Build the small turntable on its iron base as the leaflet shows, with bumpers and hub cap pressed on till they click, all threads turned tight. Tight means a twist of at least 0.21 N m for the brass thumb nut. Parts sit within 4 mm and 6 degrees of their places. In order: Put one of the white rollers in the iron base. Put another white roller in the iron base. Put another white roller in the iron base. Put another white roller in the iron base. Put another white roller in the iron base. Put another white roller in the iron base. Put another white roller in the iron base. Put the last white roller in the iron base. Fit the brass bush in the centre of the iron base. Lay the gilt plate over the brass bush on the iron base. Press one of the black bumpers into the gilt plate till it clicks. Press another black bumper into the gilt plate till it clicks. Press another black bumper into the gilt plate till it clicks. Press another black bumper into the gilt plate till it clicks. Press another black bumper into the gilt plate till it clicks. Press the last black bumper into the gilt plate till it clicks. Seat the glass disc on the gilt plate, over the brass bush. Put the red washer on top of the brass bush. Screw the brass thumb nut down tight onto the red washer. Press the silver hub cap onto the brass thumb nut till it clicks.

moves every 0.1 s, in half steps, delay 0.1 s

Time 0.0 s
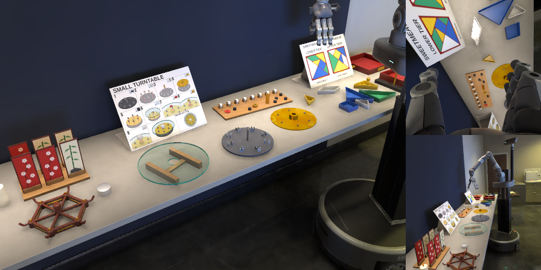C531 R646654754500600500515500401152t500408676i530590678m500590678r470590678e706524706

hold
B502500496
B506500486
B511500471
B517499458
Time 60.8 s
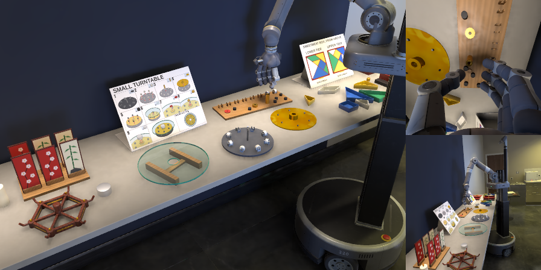C531 R580707728499600500456500590035t500470676i530528678m500529678r470528678e620548711

R512544583
R509552555
R503548526502500500500
R500538508
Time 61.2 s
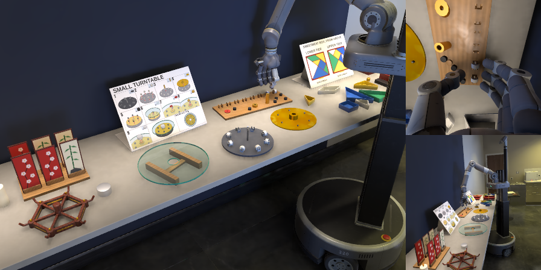C531 R583717744500600500456500590035t500470676i530528678m500529678r470528678e622557725

R500520500
hold
R502500500
hold
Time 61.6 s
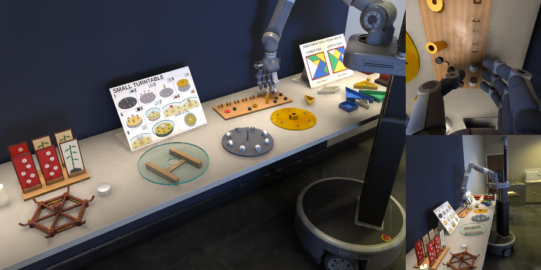C531 R583720745500600500456500590035t500470676i530528678m500529678r470528678e620561726

R500502500
R496514499
R494526499500498500500
R496532501
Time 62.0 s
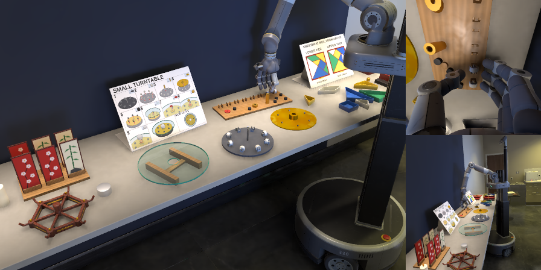C531 R583723744500600500456500590035t500470676i530528678m500529678r470528678e619562726

R498530500
R500520500
R500512500
hold
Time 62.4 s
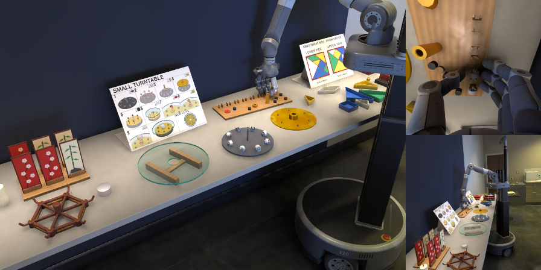C531 R582728745500600500455500589035t500470676i530528678m500529678r470528678e617568727

R500502500
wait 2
Rt500504500i500496500m500495500r500496500
Rt500507500i500493500m500493500r500494500
Rt500504499i500498499m500498499r500498499
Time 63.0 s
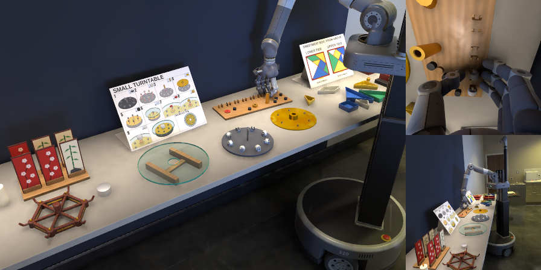C531 R582729745500600501455499589034t500470676i530528678m500528678r470527678e616568727

Rt500507498i500496499m500496499r500496499
Rt500510497i500495499m500495498r500495499
Rm500495499
Rt500496502i500497501m500501501r500497501
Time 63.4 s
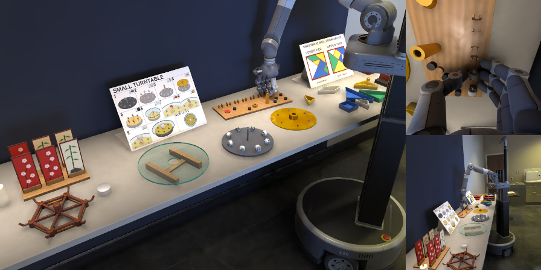C531 R582729745500600501455499589021t500478674i530522677m500522677r470522677e616568727

Rt500497502i500502501r500502501
Rt500501500i500501500m500499500r500501500
Rt500508498i500498499m500495499r500498499
Rt500510497i500496499m500494499r500496499
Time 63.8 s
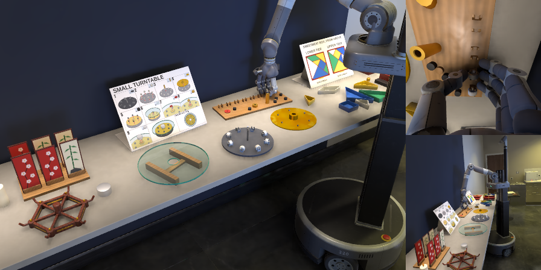C531 R582729745500600501455499589023t500476676i530521678m500523678r470521678e616568727

hold
R500496500i500497499m500494498r500497499
R498474500m500493498
R495446497500498500500t500507498i500498500r500498500e526458499
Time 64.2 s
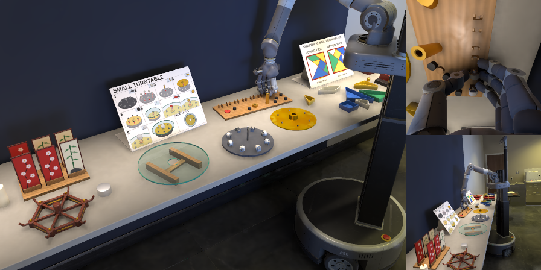C531 R582729744500600500455500589019t500480675i530517677m500523679r470517677e616568727

R489420474498488500500e529438482
R478412449498476500500m500491497e521430461
R461428418500464498500i500499500m500490497r500499500e502446449
R452452399500454498500t500506498
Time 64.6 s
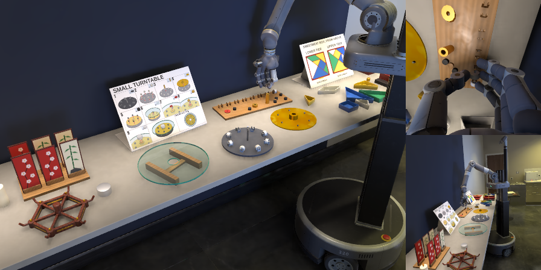C531 R580713739499600500447499585019t500481675i530515677m500523679r470515677e621556722

R448476390500450498500
R445490387500450500500
R445498385500448500500
R445500385500448500500
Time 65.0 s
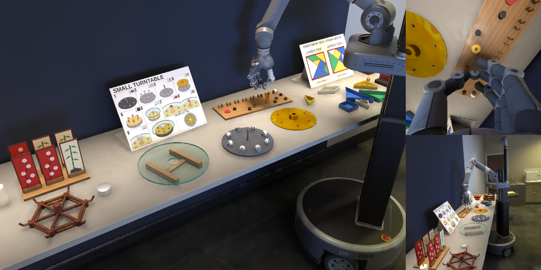C531 R568706716500600500420499560019t500481675i530515677m500523679r470515677e617551710

R447500386500448500500
R445500387500448500500
R447500386500450500500e468524460
R447500386498450500500e468528463
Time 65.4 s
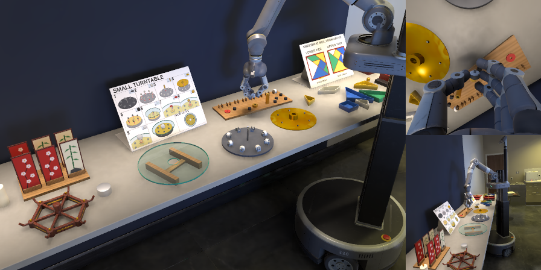C531 R556706690500600500403500524019t500481675i530515677m500523679r470515677e608554698

R445502388498448500500e467530458
R445506388500448500500e464538452
R448518392500452502500
R454530401498456502500
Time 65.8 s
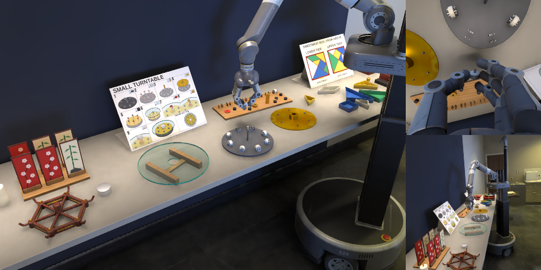C531 R544707666500600500401500484019t500481675i530515677m500523679r470515677e601561689

R467544427500466500500
R477552454500478502500
R487548478498490502500
R496536493
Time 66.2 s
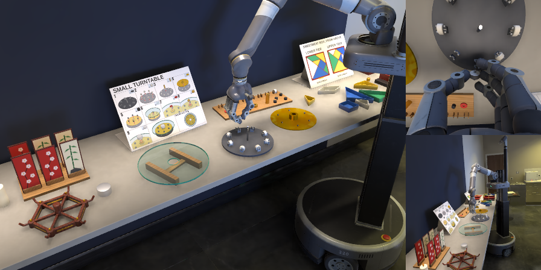C531 R535716649500600500409500459019t500481675i530515677m500523679r470515677e593573680

R500520502
hold
R500500500
hold
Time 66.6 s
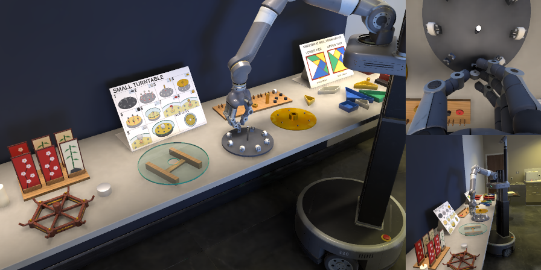C531 R535721648500600500409500458019t500481675i530515677m500523679r470515677e592577679

R500502500
R500512500502498500500
R502522500m500489497
R500526500
R498524502
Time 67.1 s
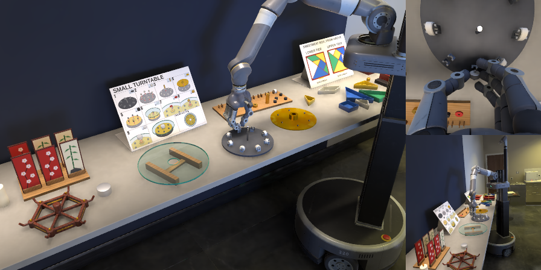C531 R535724648500600500410500457019t500481675i530515677m500523679r470515677e591579678

R500518502
R500510500
R500504500
hold
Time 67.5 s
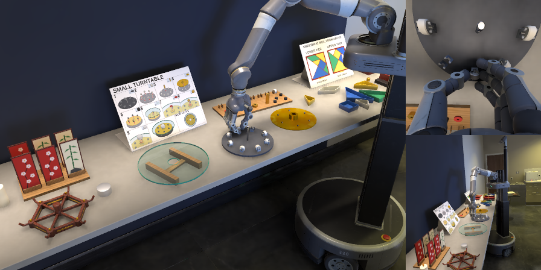C531 R535728648500600500410500457019t500481675i530515677m500523679r470515677e590582678

hold
Rt500503499m500494498
Rt500499500m500499500
Rt500498500i500502500m500502500r500502500
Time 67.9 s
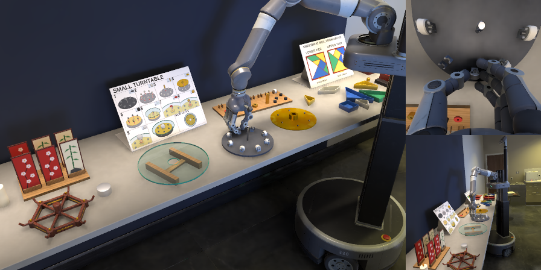C531 R535728648500600500410500457019t500481675i530515677m500523679r470515677e590582678

R500496500t500497500i500503500m500503500r500503500
R500472500t500497500i500504500m500503500r500504500
R503446505500502500500
R519428535500514498500t500498501i500505501m500499500r500505501
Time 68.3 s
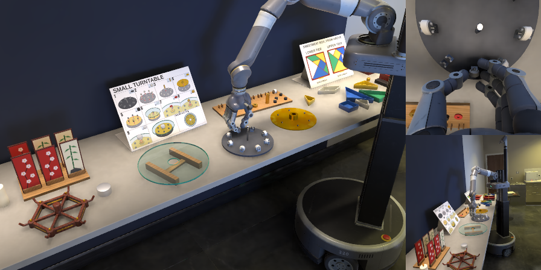C531 R535724648499600500409500458025t500477675i530518677m500526679r470518677e591580678

R540428568502530498500t500498500m500498499e536424546
R554448595502540498500t500498500i500504501r500504501e539432555
R560474608499546496500t500498500m500498499e538448556
R561490614499550496500e536460556
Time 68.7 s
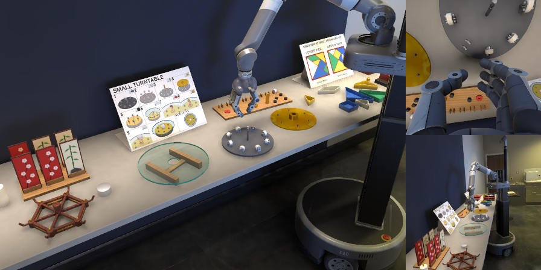C531 R544711664500600501402501480026t500475675i530522677m500525678r470522677e598565686

R561496614499550496500
R564498616499548496500
R564500616499548496500i500501500r500501500
R564500616499548496500
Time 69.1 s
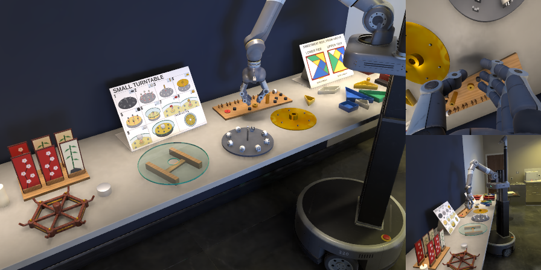C531 R558710689503600499402503518026t500475675i530523678m500524678r470523678e606557698

R563500614499548496500
R563500614499548496500
R563500614499550496500
R563500614497548496500
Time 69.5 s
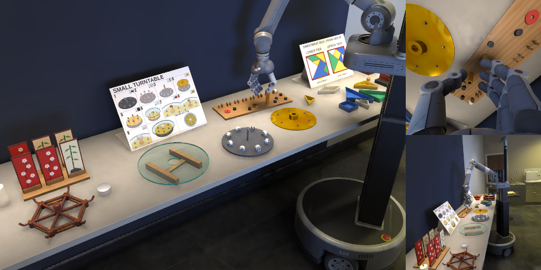C531 R572710714504600497415505553026t500475675i530524678m500524678r470524678e615554711

R563502614497548496500e550502570
R561506610500548498500e550508566
R557514603500544498500e542514557
R548524586498536498500
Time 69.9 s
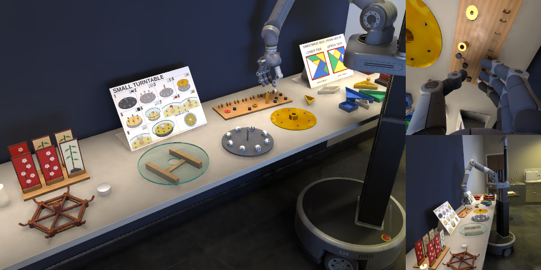C531 R586711739505600494440507580026t500475675i530524678m500524678r470524678e626554726

R536532566498528500500
R522536538500516500500
R509534515
R500520502
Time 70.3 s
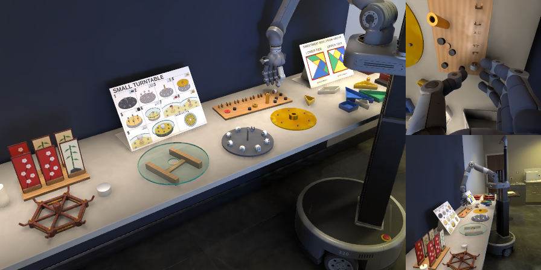C531 R593718751504600492455509589026t500475675i530524678m500524678r470524678e631560735

R498506498502500500500
hold
hold
R502514498
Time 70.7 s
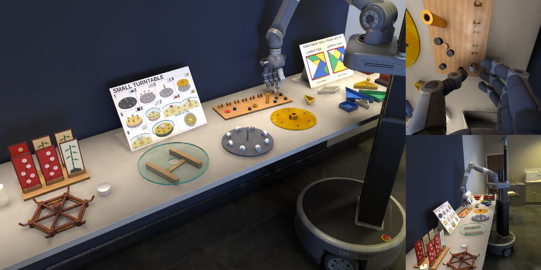C531 R593720751504600493455509589026t500475675i530524678m500524678r470524678e629562736

R502528498
R502532498
R502528500
R502520500
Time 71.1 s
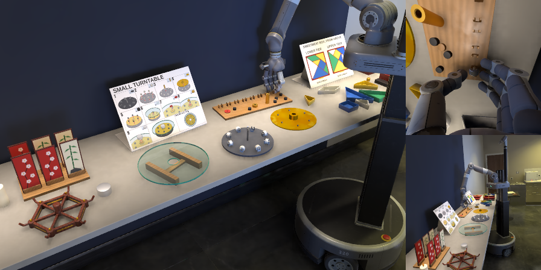C531 R593725750504600492455509589026t500475675i530524678m500524678r470524678e627566736

R500512500
hold
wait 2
Rt500504500i500496500m500495500r500496500
hold
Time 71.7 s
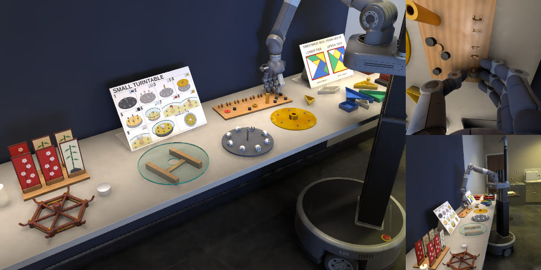C531 R593728750504600493455508589026t500475675i530524678m500524678r470524678e626568737

Ri500496500m500495500r500496500
Rt500501500i500500501m500499500r500500501
Rt500502499i500500499m500498499r500500499
Rt500506498i500498499m500496498r500498499
Rt500508497i500497499m500494498r500497499
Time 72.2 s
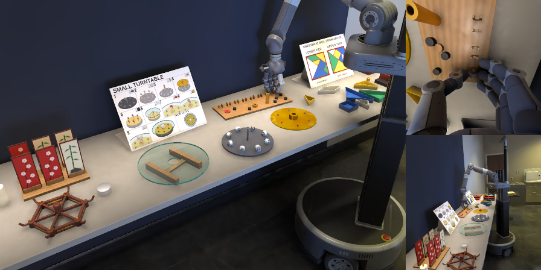C531 R593728750504600493455508589020t500477676i530520678m500521678r470520678e626568737

hold
R500486500t500507498i500497500m500493498r500497500
R500460498
R493432483500498502500
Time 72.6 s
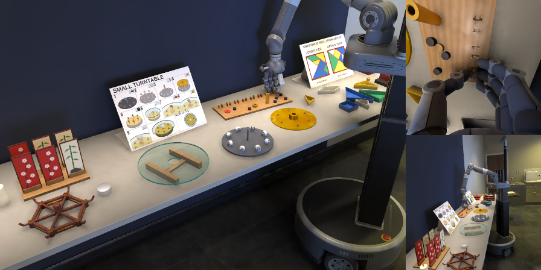C531 R593727750504600493455508589018t500480675i530517677m500521678r470517677e627568737

R484412458500492502500t500507498m500491497
R472418428502484500500i500499499r500499499
R462442401502480500500
R455468387502476500500
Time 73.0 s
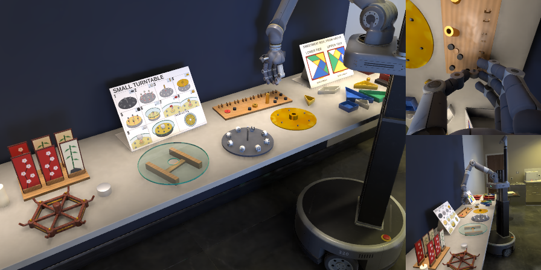C531 R590710742503600494450507586018t500480675i530516677m500522678r470516677e629553728

R454484383502474500500e463482436
R454494381500476500500e461492438
R454500381500476502500e458498431
R454502379500474502500e457500427
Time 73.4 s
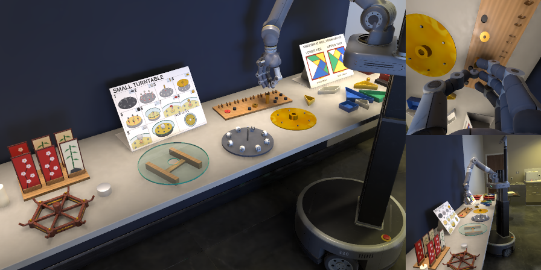C531 R580705716504600496435505576018t500481675i530515676m500522678r470515676e621548712

R452500379502474502500e461502426
R452500381502474502500
R454500381500476502500
R454500381501476504500
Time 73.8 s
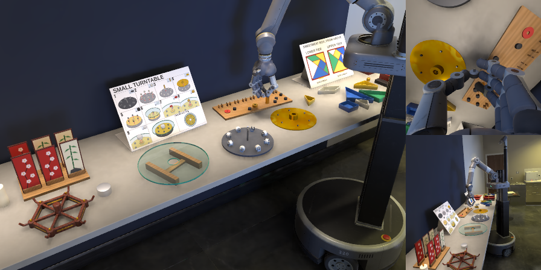C531 R569705690503600498421503561018t500481675i530515676m500522678r470515676e612548696

R454504381501474504500
R455512385501476504500
R458522390500476502500
R464536409500480502500
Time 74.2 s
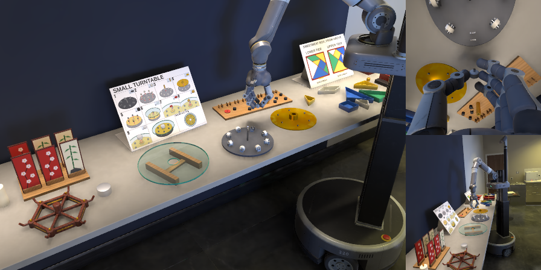C531 R558707664501600500411501545018t500481675i530515676m500522678r470515676e605552680

R475550436500486502500
R484552462500492502500
R493544485
R498528498
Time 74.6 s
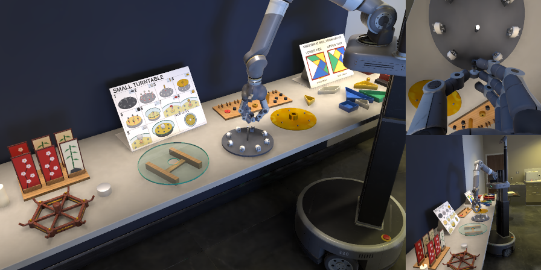C531 R552717648501600501406501535018t500481675i530515676m500522678r470515676e598562669

R500512502498500502500
hold
Rt500506498m500489497
hold
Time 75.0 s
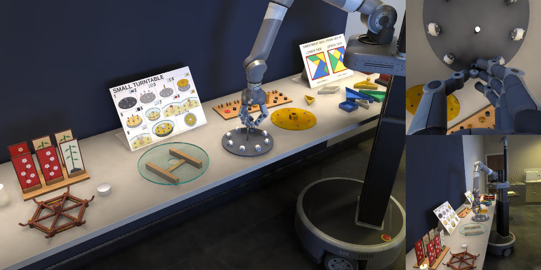C531 R552720648500600500406500534018t500481675i530515676m500522678r470515676e596565669

R500506500
R502518502
R502526502e490520502
R500526500e490522502
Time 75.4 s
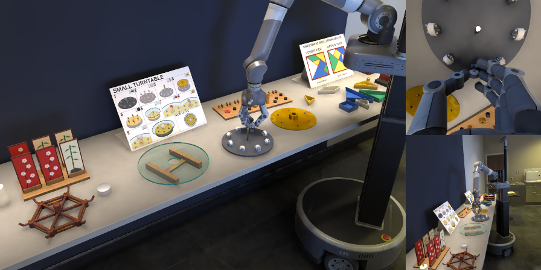C531 R552722648500600500406500535018t500480675i530515676m500522679r470515676e596567668

R498520500e493516497
R502514500e495510497
R502508500e498506498
Re500502498
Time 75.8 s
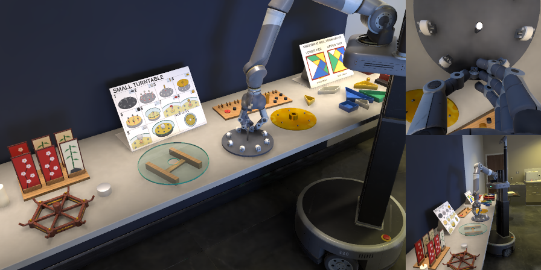C531 R552727648500600500406500534018t500480675i530515676m500521679r470515676e594570668

hold
hold
R500500500500498500500t500504498m500492497
Rt500501499m500497499
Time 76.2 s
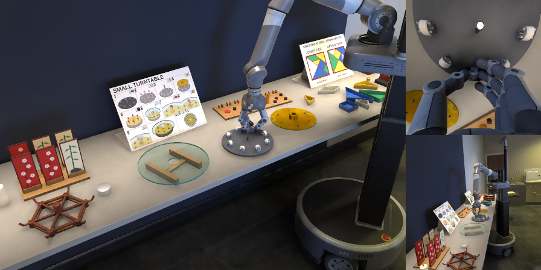C531 R552727648500600500406500534018t500480675i530515676m500522679r470515676e594571668

Rt500499500i500501500m500501500r500501500
R500496502500502500500t500498500i500502500m500502500r500502500
R500476502t500497500i500504500m500503500r500504500
R501450504t500496500i500505500m500504500r500505500
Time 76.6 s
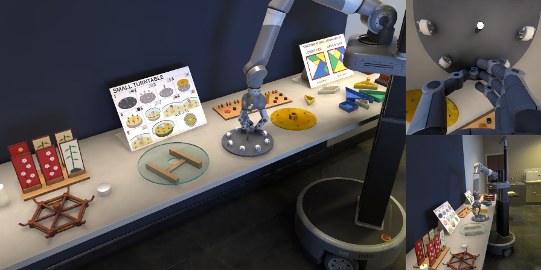C531 R552726648500600500406500534021t500479675i530516676m500524679r470516676e594570668

R508422519t500492500i500509501m500506499r500509501
R516410542t500493501i500509502r500509502
R526424570500500502500m500502500
R535448595t500497501i500504501r500504501
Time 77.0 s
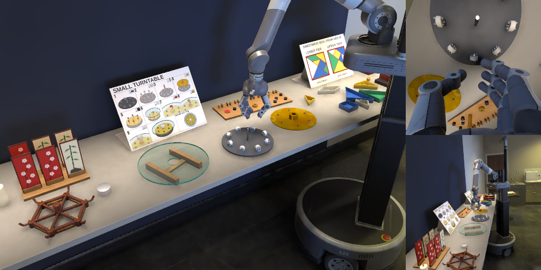C531 R554710655499600500406499534034t500472675i530525677m500529678r470525677e601557673

R540470610502500500500
R541486616502502502500i500502500r500502500e532474571
R543496616e531482573
R543500614
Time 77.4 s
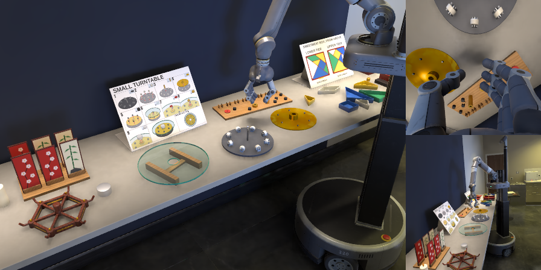C531 R563704679497600501406497535035t500470676i530528678m500529679r470528678e610548686

R543502614500500502500
R543504614
R540508610502502502500
R536514601502502502500
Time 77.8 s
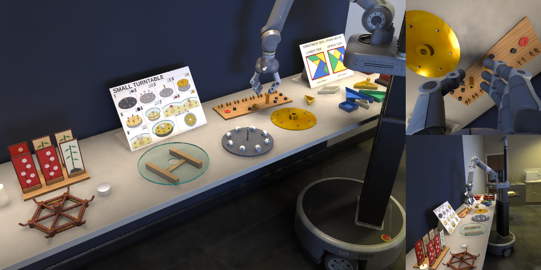C531 R573704704496600502407495535035t500470676i530529678m500529679r470529678e617546702

R530524580
R522532559500500502500
R513536534
R505532513
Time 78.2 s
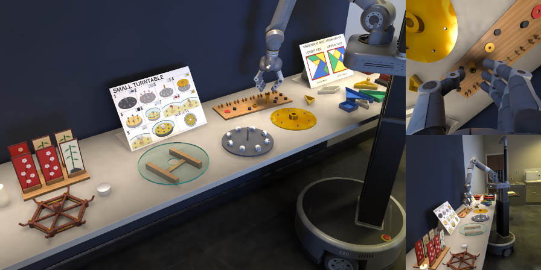C531 R579710720494600502407494536035t500470676i530529678m500529679r470529678e620549713

R500518502
hold
R500500500
hold
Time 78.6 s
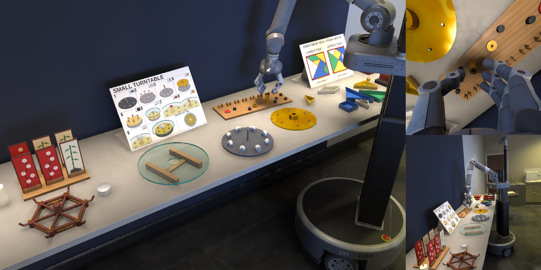C531 R579714720494600502407494536035t500470676i530529678m500529679r470529678e618552714

R498502500
R498514500
R498528500
R498534500
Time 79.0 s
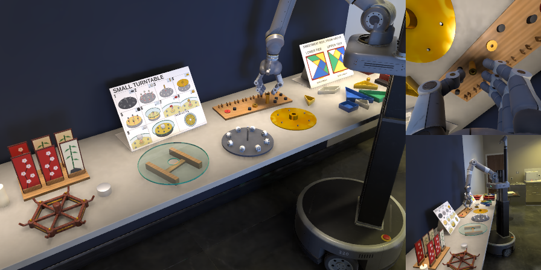C531 R579716721494600502407494536035t500470676i530529678m500529679r470529678e617553714

R498532500
R500524502
R500514500
hold
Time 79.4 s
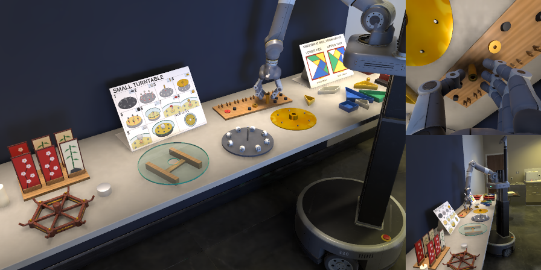C531 R579722721494600502407494536035t500470676i530529678m500529679r470529678e613559714

hold
hold
R502500502
Rt500505500i500496500m500495499r500496500
